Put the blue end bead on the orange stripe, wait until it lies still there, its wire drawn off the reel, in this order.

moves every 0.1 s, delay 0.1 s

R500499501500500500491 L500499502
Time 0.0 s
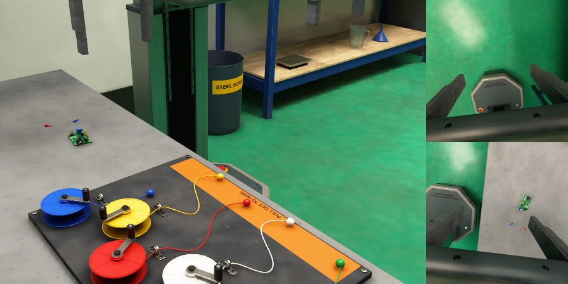C526 R453560481500600500422500438128e373519490 L560548488500600500422500438128e603515553

R502500495500503500500
R506501484500507500485e511515491
R511503470500512500500e517517486 L500499501
R515504458500516500485e523514482
R517506451499519500500e525510481
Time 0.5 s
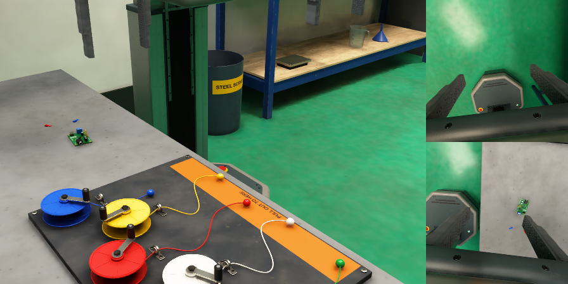C526 R455561474500600501416501446091e375522488 L560548488500600500422500438128e603515552

R518507448499521500485e526507481
R519509447499522500500e526501481
R519510447499522500485e525500482
R518512446498522500500e527501482
R518513447498521500485e529502482
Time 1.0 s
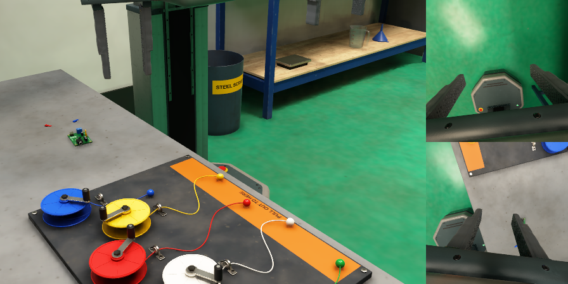C526 R463566450500600502403500475059e386524479 L560548488500600500422500438128e603515552

R518515447498521500500e530505483
R518517448498522500488e534510483
R518521450498522500500
R517525451498522500500
R515529455498521500500
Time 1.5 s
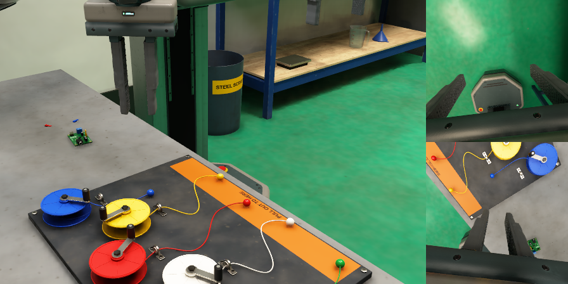C526 R470574427500600501400500508032e400527471 L560548488500600500422500438128e603515552

R514533460498521500500
R510534471499518500500
R506531482499514500500
R503522492499509500500
hold
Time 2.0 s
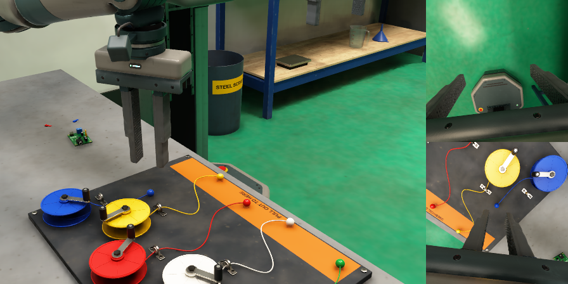C526 R475588412500600501406499535032e412534468 L560548487500600500422500438128e603515552

hold
hold
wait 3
R500498502
R500497503
hold
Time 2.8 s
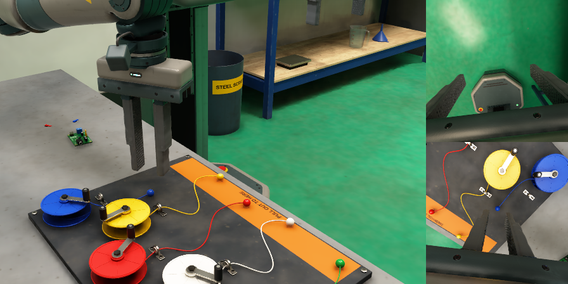C526 R475590412500600500407500537032e413535468 L560548488500600500422500438128e603515552

hold
hold
R499508499499507500492
R498516497499514500500
R498523497499519500500
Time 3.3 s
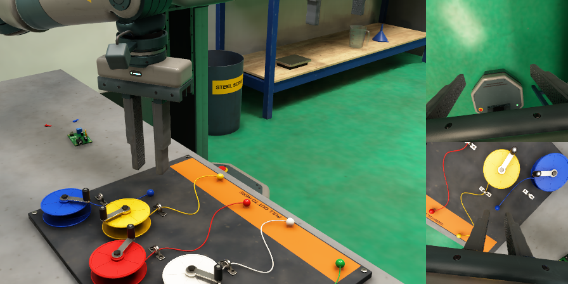C526 R475590412500600500408500539024e412535468 L560548488500600500422500438128e603515552

R499523498500520500500
R500521500500517500500
R500516501499513500500
R500508501499508500500
hold
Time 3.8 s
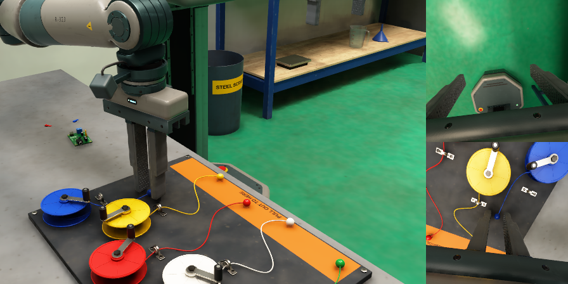C526 R475600411500600500421500562024e413540469 L560548487500600500422500438128e603515552

R500499501
hold
R500499502500500500476
hold
hold
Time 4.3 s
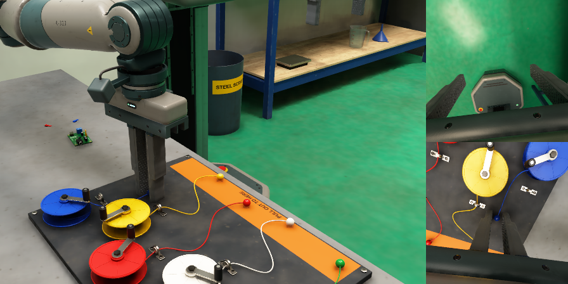C526 R475601411500600500423500564011e413541469 L560548488500600500422500438128e603515552

R500498501
R500497501
R500493501
R500490501
R500490501
hold
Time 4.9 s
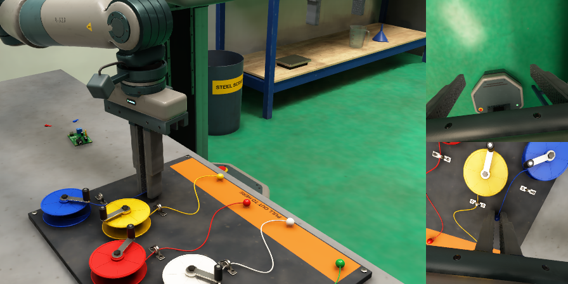C526 R475599411500600500423500564010e413540469 L560548487500600500422500438128e603515552

R500497502
hold
hold
R504499513
R509499524e494499502
R515500535e493501503
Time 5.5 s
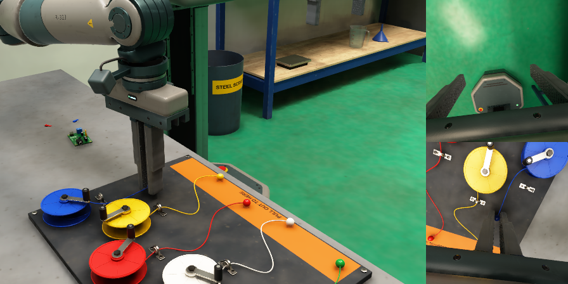C526 R475598413500600500423500564010e412540469 L560548487500600500422500438128e603515552

R518500538e496504503
R520501535501499499500
R519501527
R513501516
hold
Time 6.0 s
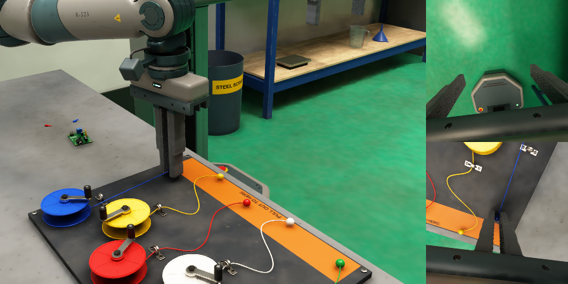C526 R483599426500600499423501564010e410541470 L560548488500600500422500438128e603515552

hold
R501498502
hold
hold
hold
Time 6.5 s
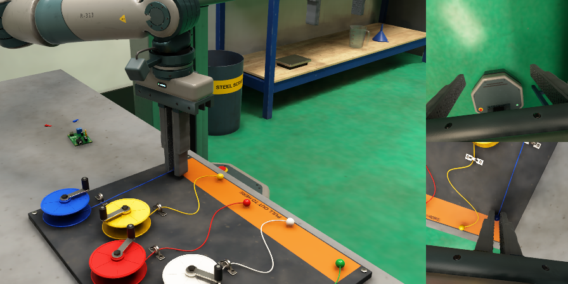C526 R484599427500600500423500564010e411542470 L560548488500600500422500438128e603515552

hold
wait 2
R506499506
R512499509500501500500
R512499509
R507499506
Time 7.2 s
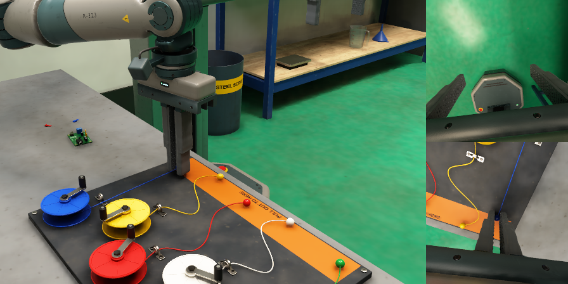C526 R486599428500600500423500564010e412542470 L560548488500600500422500438128e603515552

hold
hold
hold
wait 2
R502500503
R504501504500499500500
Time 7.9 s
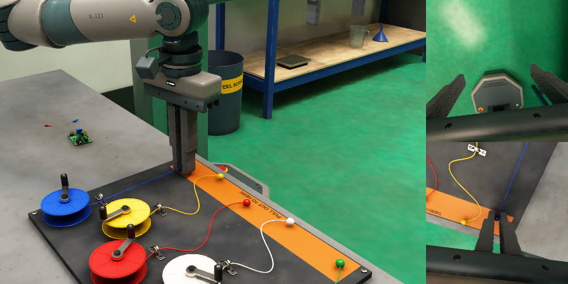C526 R487600429500600500423500564010e413543470 L560548487500600500422500438128e603515552

hold
hold
hold
hold
hold
R500499501501500499500
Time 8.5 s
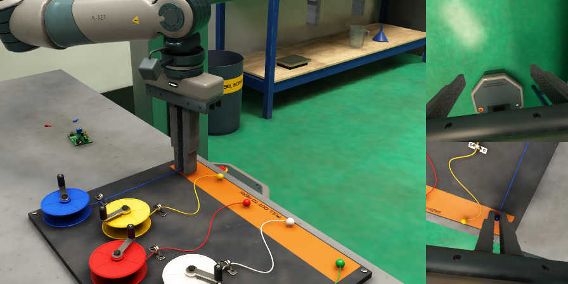C526 R488600430500600500423500564010e413543470 L560548487500600500422500438128e603515552

R498499500
R497500499
R498500499
R498500500
hold
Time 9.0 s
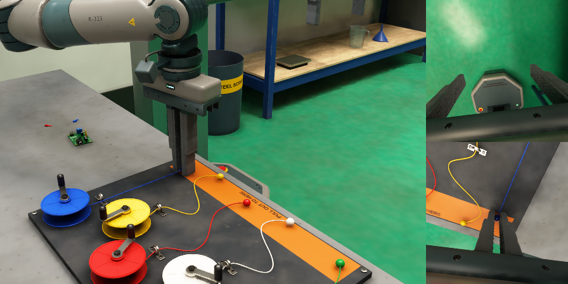C526 R487601429501600501423500564010e413543470 L561548488500600500422500438128e603515553

R499499501
hold
hold
R500499501500500500510
R500499501500500500506
hold
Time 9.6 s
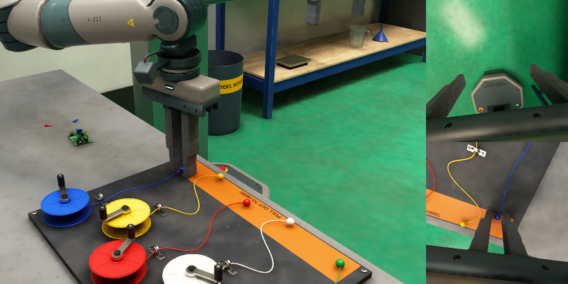C526 R487601429501600501423500564020e413543470 L560548488500600500422500438128e603515552

hold
hold
hold
hold
hold
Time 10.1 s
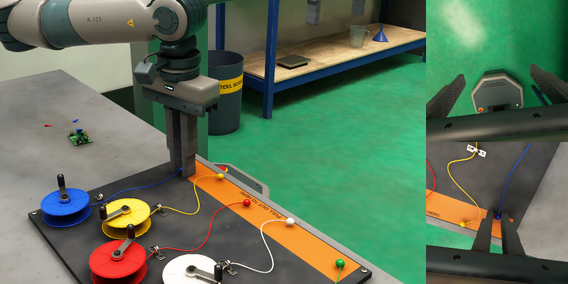C526 R487601429501600501423500564016e413543470 L560548487500600500422500438128e603515552

hold
hold
hold
hold
hold
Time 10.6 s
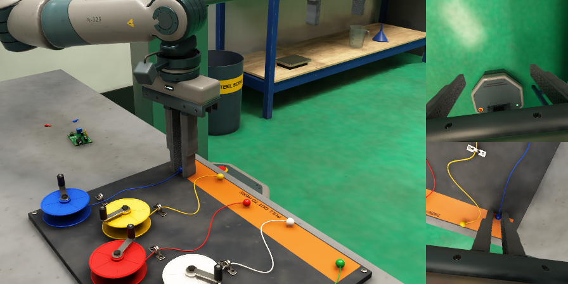C526 R487601429501600501423500564016e413543470 L560548487500600500422500438128e603515552

hold
hold
hold
R500498502500500500510
hold
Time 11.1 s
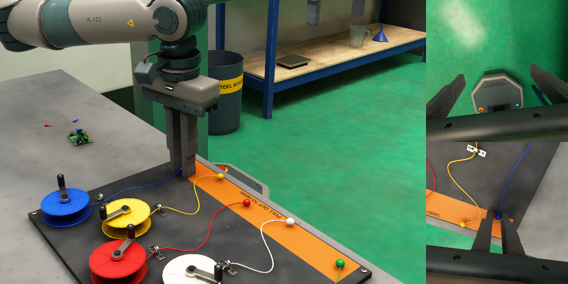C526 R487601429501600501423500564021e413543470 L560548487500600500422500438128e603515552

hold
R501491501
R501478501499500501500
R503462503
R505449505e509480491
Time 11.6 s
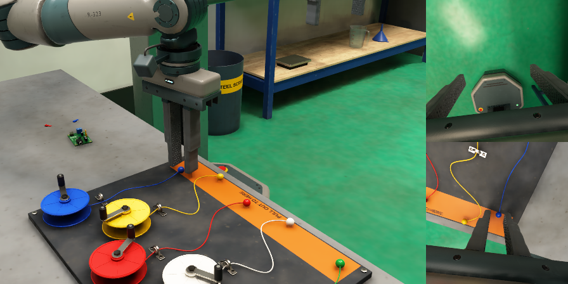C526 R487597429500600500423500564026e413542470 L560548487500600500422500438128e603515552

R507447507e507472490
R508452507e506467490
R506467507e504473493
R503482504
hold
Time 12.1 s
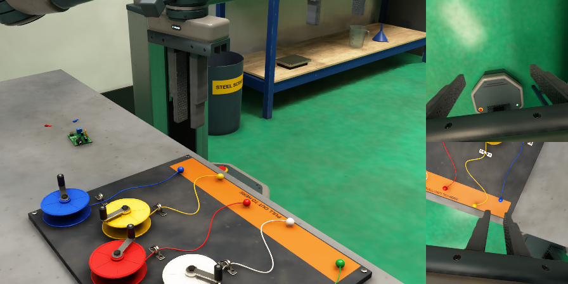C526 R490578431500600500423500564026e415531466 L561548488500600500422500438128e603515552

hold
hold
hold
hold
hold
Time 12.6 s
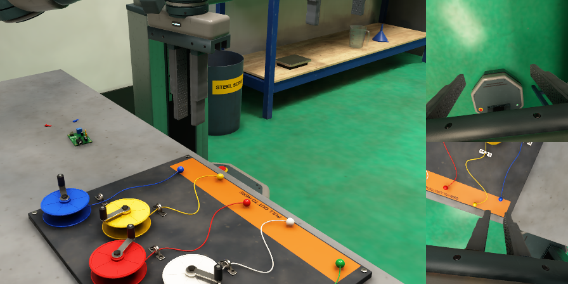C526 R490577431500600500423500564026e415529466 L560548488500600500422500438128e603515552

hold
hold
hold
hold
hold
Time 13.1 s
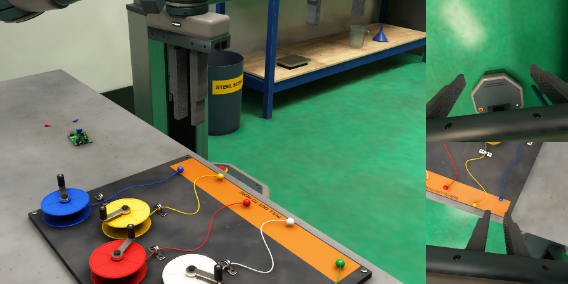C526 R490577431500600500423500564026e415529466 L560548488500600500422500438128e603515552

hold
hold
hold
hold
hold
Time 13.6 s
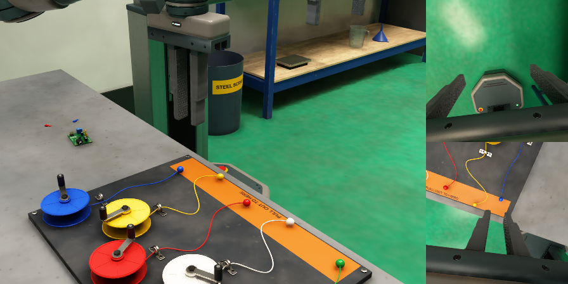C526 R490577431500600500423500564026e415529466 L560548488500600500422500438128e603515552

hold
hold
hold
hold
hold
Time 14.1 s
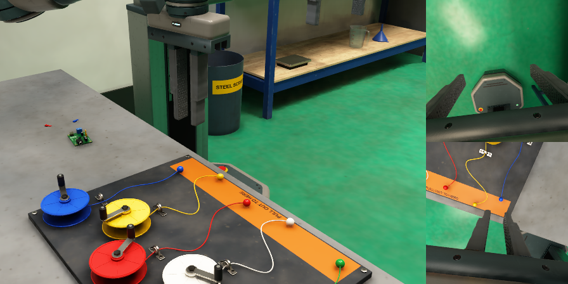C526 R490577431500600500423500564026e415529466 L560548488500600500422500438128e603515552

hold
hold
hold
hold
hold
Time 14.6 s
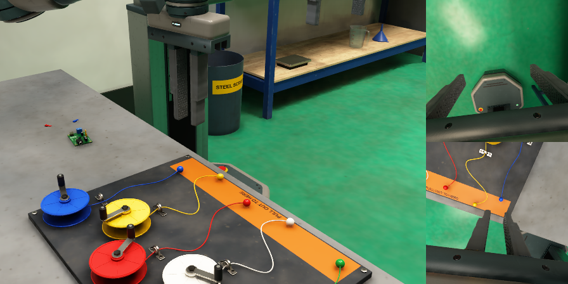C526 R490577431500600500423500564026e415529466 L560548488500600500422500438128e603515552

hold
hold
hold
hold
hold
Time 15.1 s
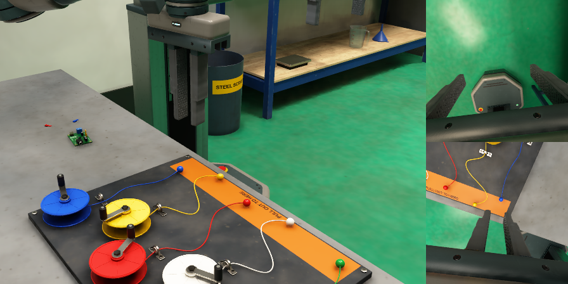C526 R490577431500600500423500564026e415529466 L560548488500600500422500438128e603515552

hold
hold
hold
hold
hold
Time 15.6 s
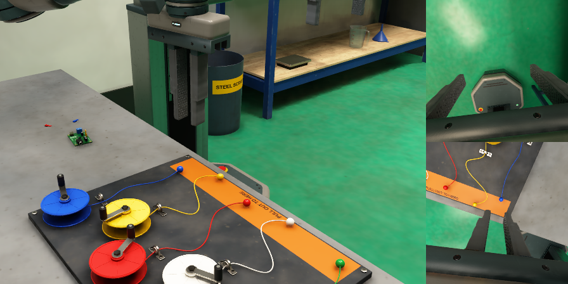C526 R490577431500600500423500564026e415529466 L560548488500600500422500438128e603515552

hold
hold
hold
hold
hold
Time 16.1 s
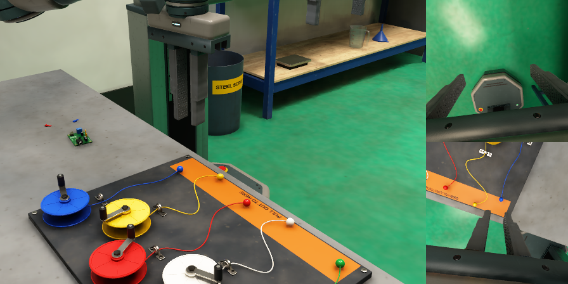C526 R490577431500600500423500564026e415529466 L560548488500600500422500438128e603515552

hold
hold
hold
hold
hold
